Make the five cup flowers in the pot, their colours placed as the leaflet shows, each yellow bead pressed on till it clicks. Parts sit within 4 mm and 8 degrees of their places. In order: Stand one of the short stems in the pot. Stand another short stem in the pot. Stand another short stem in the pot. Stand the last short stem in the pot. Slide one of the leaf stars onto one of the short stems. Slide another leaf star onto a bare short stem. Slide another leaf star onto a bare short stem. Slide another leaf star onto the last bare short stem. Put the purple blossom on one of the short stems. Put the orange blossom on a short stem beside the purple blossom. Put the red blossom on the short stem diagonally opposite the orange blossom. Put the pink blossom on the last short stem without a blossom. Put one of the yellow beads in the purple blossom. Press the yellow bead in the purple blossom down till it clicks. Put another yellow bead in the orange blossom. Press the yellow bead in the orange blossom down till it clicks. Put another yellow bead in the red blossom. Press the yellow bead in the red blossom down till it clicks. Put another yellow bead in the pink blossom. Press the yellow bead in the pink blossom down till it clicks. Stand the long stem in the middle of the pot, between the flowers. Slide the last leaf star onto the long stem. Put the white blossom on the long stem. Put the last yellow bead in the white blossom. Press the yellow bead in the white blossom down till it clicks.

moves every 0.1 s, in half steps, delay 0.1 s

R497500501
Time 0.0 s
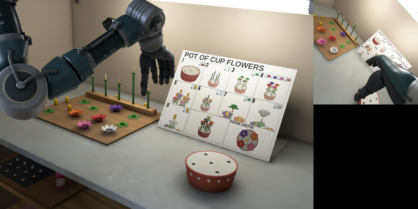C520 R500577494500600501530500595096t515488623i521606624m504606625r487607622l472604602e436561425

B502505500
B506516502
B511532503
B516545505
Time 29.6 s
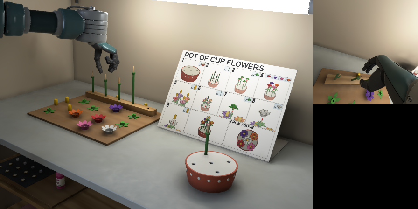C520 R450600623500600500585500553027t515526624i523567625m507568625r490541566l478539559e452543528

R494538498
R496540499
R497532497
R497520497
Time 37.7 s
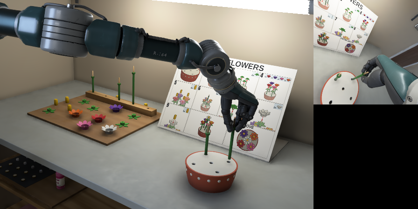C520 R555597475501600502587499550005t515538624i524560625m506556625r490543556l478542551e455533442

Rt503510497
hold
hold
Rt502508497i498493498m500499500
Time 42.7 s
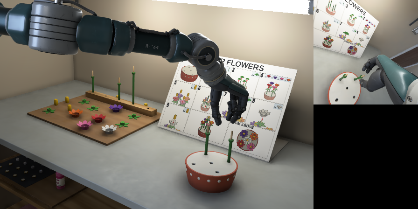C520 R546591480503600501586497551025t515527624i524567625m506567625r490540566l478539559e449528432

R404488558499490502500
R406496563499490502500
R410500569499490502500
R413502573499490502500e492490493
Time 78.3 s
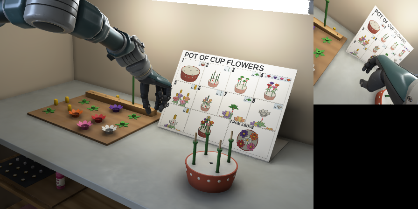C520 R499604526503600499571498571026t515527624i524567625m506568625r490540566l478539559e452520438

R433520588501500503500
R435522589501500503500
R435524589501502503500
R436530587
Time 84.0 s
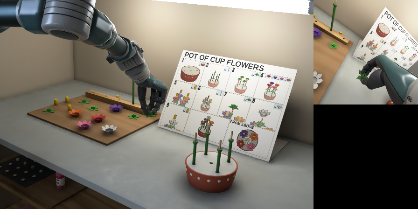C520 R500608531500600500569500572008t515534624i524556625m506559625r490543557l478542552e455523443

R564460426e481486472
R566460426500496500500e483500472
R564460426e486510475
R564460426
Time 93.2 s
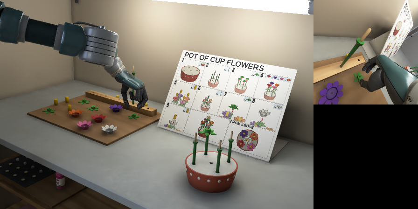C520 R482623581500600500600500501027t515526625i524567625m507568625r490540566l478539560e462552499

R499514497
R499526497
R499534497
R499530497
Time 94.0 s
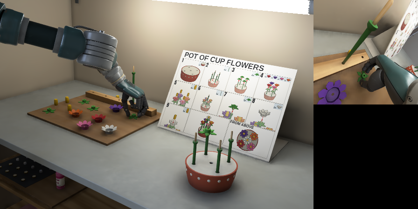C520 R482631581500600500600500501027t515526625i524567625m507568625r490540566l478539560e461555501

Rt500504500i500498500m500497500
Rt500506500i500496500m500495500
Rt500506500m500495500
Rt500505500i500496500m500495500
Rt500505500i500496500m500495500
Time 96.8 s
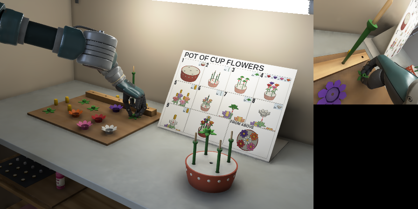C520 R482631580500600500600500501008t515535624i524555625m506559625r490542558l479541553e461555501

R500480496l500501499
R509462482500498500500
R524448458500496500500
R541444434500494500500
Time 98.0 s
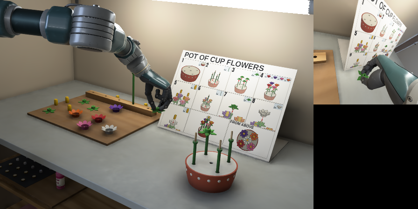C520 R508610544500600500598500520008t515535624i523556626m506559625r490543556l478542551e463531460

R556466412500482500500
R556466412502482501500e477466442
R556466412502482501500
R558466413500482500500
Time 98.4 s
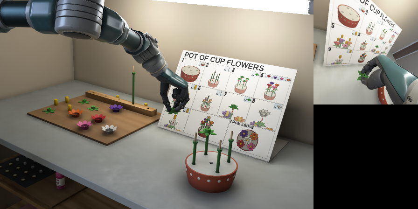C520 R520603526500600500595500532008t515535624i524555625m506559625r490543556l478542551e458523448

R558468413500482500500
R558468413500484500500
R558466413501484498500
R557466415501484498500
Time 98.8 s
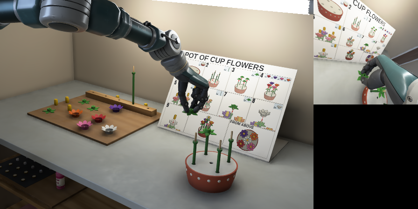C520 R531598510500600500591500542008t515535624i524555625m506559625r490543556l478542551e455519443

R555466414500484500500
R555470416500486500500
R555474416500486500500
R549484424501488498500
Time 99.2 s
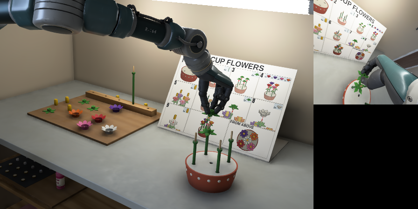C520 R546590489500600501585500552008t515535624i524555625m506559625r490543556l478542551e453523440

R543494437501492498500
R529504455498496499500
R513512477
R501512492498498499500
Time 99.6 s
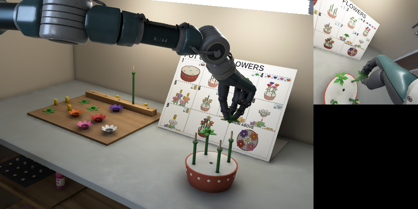C520 R554590478500600501583499556008t515535624i524555625m506559625r490543556l478542551e455527442

R498506499
hold
R496498500
hold
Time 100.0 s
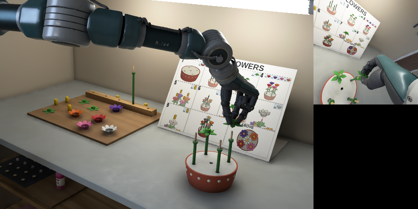C520 R555592476501600500582499557008t515535624i524555625m506559625r490543556l478542551e456528444

hold
hold
R492498504
hold
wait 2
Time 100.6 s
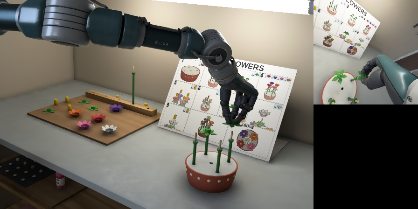C520 R554592477501600500582499557008t515535624i524555625m506559625r490543556l478542551e456528443

R496500500
R496502500
R496506500500498500500
R497508501
R497508501500498500500
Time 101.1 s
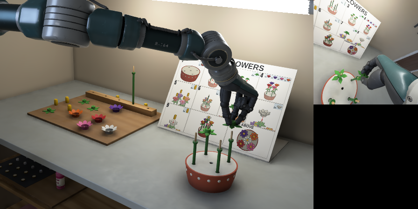C520 R554593476501600500582500558008t515535624i524555625m506559625r490543556l478542551e456528443

R497508503500498500500
R495510502500498500500
R496510500
R496508500
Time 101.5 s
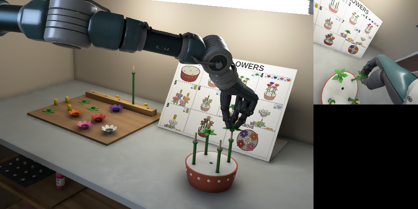C520 R555595477500600500581500559008t515535624i524555625m506559625r490543556l478542551e457529445

R495508502
R493510502
R493510502
R496508500
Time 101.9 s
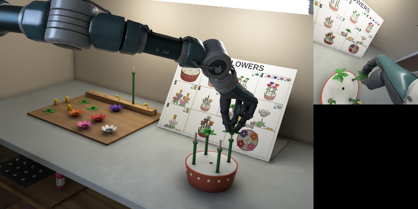C520 R555598477500600500581500559008t515535624i524555625m506559625r490543556l478542551e457530445

R496508500
R494510500
R493508502
R495508502t500507499
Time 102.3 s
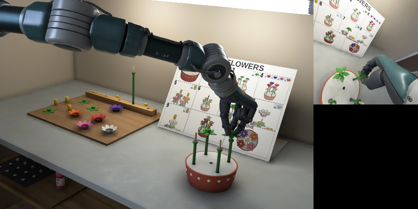C520 R555600476500600500581500559008t515535624i524555625m506559625r490543556l478542551e457530446

R496508500
R495508502
R493508502
R493506502t501506498i499496498m500498499
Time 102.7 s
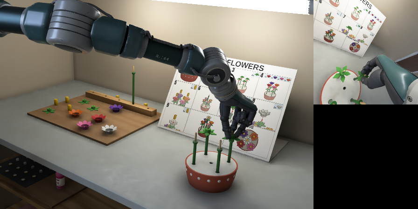C520 R555602477501600500581500559008t514535625i524555625m506559625r490543556l478542551e458531447

Rt500502500i500499500m500499500
Rt500499500i500501500m500501500
Rt500499500i500502500m500502500
Rt500498500i500502500m500502500
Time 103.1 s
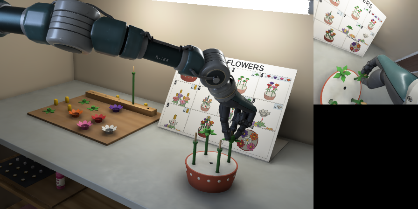C520 R555603477501600500581500559010t514533625i524556625m506560625r490543556l478542551e458531447

Rt500497500i500503500m500503500
Rt501494500i500508500m500506500r500499501l500499501
Rt501493500i500513500m500509500r500500503l501497503
Rm500506501r500498506l500499504
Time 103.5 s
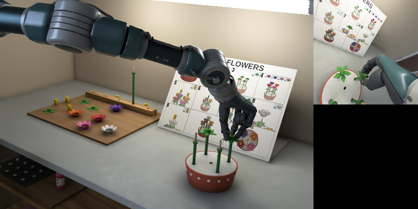C520 R555603477501600500581500559022t514528625i524563625m506566625r490542557l478541552e458531447

Rt501498499i500505500m500501500r500499504l501498504
Ri500499500r500497504l501499505
Ri500498500r500498503l501499504
Rr500499503l501500504
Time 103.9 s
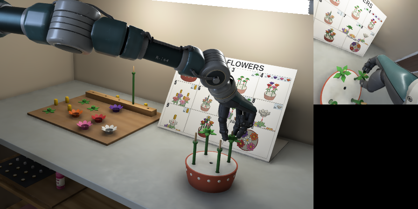C520 R555603477501600500581500559026t515526624i524567625m506567625r490540563l479539557e458531447

Rr500500502l500500502
Rr500500502
Rr500501502
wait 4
R493492502
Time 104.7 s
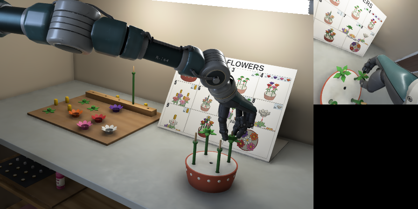C520 R555603476501600500581500559026t515526624i524567625m506567625r490540566l478539559e458531447

R493486502
R493478502
R492470504
R482458515
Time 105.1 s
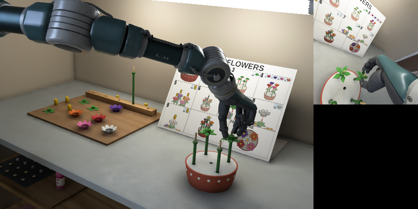C520 R555600477501600500581500559026t515526624i524567625m506567625r490540566l478539559e457530445

R468450529500498500500
R445460552500496500500
R429480572500496500500
R420500583500494500500
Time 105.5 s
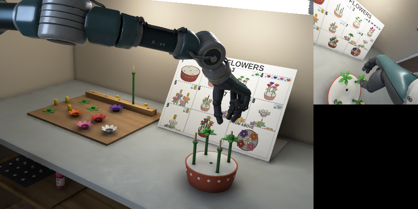C520 R547592484501600500580499560026t515526624i524567625m506567625r490541566l478539559e453523438

R419510587500494500500
R419514585500494500500e496484499
R418516585500492500500
R418518583501492503500
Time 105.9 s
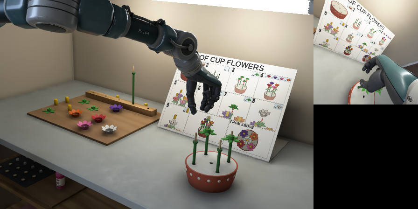C520 R533594500501600500578499563026t515526624i524567625m506567625r490541566l478539559e451519437

R419518585501492503500
R419518585500492500500
R419518585500492500500
R418518585500490500500
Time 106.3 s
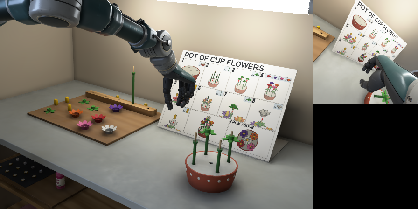C520 R514598519501600500573500568026t515526624i524567625m506567625r490541566l478539559e453517441

R418520585500490500500
R420520583500490500500
R420518583500492500500
R420518583500492500500
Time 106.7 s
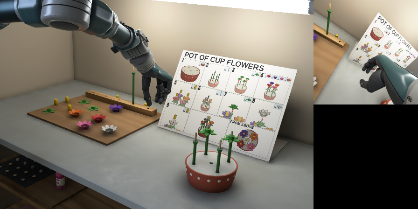C520 R498602537501600500568500573026t515526624i524567625m506567625r490541566l478539559e457521448

R418518583500490500500
R418518583502490501500
R420518583502490501500
R421520582500492500500
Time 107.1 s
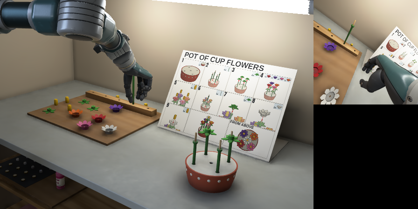C520 R481606555500600500563500578026t515526624i524567625m506567625r490541566l478539559e462530459

R421518582500492500500
R418518583500492500500
R418518583500492500500e509546580
R419518581500492500500e503544584
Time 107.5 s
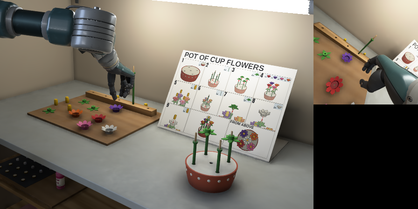C520 R467610570500600500559500581026t515526624i524567625m506567625r490541566l478539559e465538470

R421520582500492500500e497542588
R421524580500494500500e490546590
R425526577501494498500e484544588
R436530564e483536575
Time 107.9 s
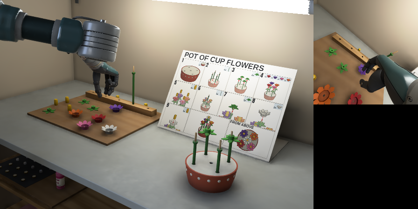C520 R449615589500600499554501584026t515526624i524567625m506567625r490541566l478539559e463550494

R450532550e483532558
R470528529502498501500
R483524511
R495512502
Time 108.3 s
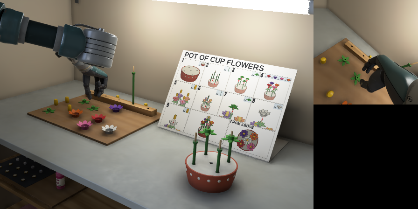C520 R440622599500600500552500585026t515526624i524567625m506567625r490541566l478539559e460555503

R496504499
hold
hold
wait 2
R501500496
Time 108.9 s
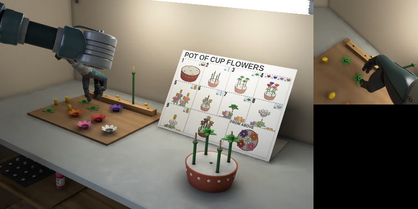C520 R440623599500600500552500585026t515526624i524567625m506567625r490541566l478539559e460555503

hold
R501500496
hold
hold
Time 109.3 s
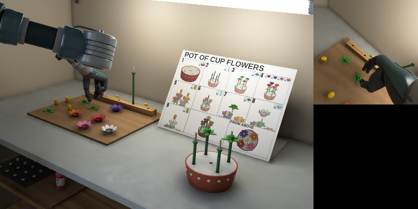C520 R441623598500600500552500585026t515526624i524567625m506567625r490541566l478539559e460555502

R496500499
R494510498
R493520495
R495530496
R496532499
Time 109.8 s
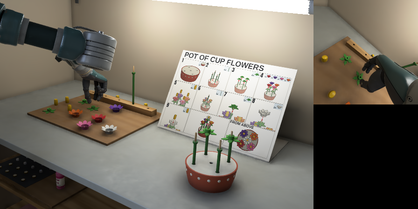C520 R440625598500600500552500585026t515526624i524567625m506567625r490541566l478539559e460556502

R496526499
R496516499
hold
hold
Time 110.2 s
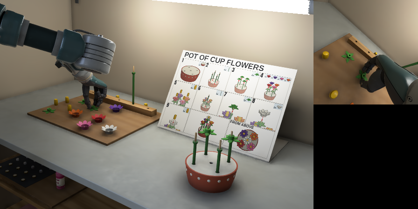C520 R440631598500600500552500585026t515526624i524567625m506567625r490541566l478539559e459559503

hold
Rt500503500i500496500m500496500
hold
Ri500496500
Rt500503500i500495500m500496500
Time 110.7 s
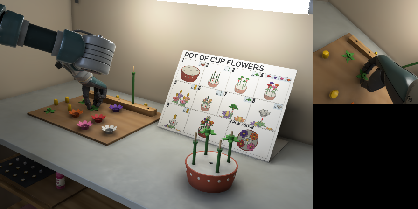C520 R440631598500600500552500585021t515528624i524564625m506564625r490541566l478539559e459559503

Rm500496500
Rt500503500i500495500m500496500
Rt500503500i500495500m500496500
Ri500495500m500496500
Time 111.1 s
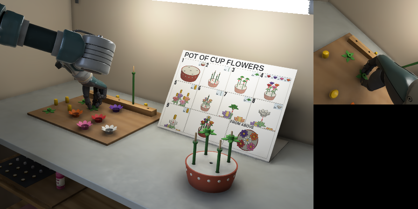C520 R440631598500600500552500585014t515531624i524560625m506560625r490541566l478539559e459559503

Rt500503500i500495500m500496500
Rt500499500i500497500m500501500
Rt500504499i499498499m500499499r500500499
Rt501509497i499497498m500497498r500500497l501501497
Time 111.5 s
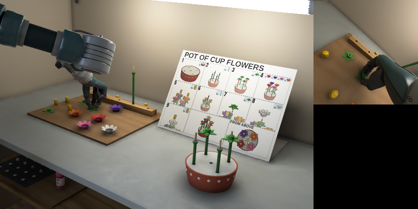C520 R440631598500600500552500585011t515531624i524555626m506558625r490541566l478539559e459559503

Rt501507498i499499499m500498499
Rt501505499r500500497
Ri499497499m500497499r500500497l500500498
Rl500500498
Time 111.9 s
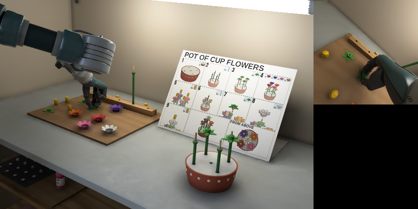C520 R440631598500600500552500585009t515533624i523556625m507558625r490540563l479540557e459559503

Rt500505499r500500497l500500498
R499492497l500501498
R500478496t500506498r500501498
R511462481500504500500m499497499r500501498l500501498
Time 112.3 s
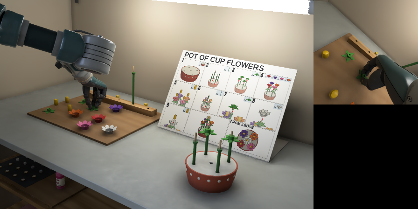C520 R440630598500600500552500585009t515533624i523555625m507558625r490540560l478540554e460558502

R527452455500508500500
R547450432501514498500t501506499i500497499r500501498
R556456418500516500500
R560464411500520500500t501507498m500496498
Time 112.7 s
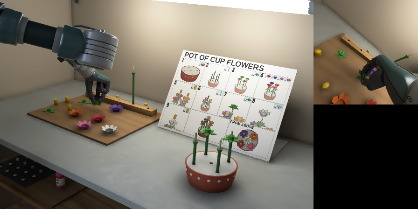C520 R447621588500600500558499581009t515533624i524555625m506558625r490542558l478541552e464550489

R561468410500522500500t501507498r500501499l500501499
R561470410498524499500i499496499m500497499
R560472411498526499500r499501498
R560472411498528499500
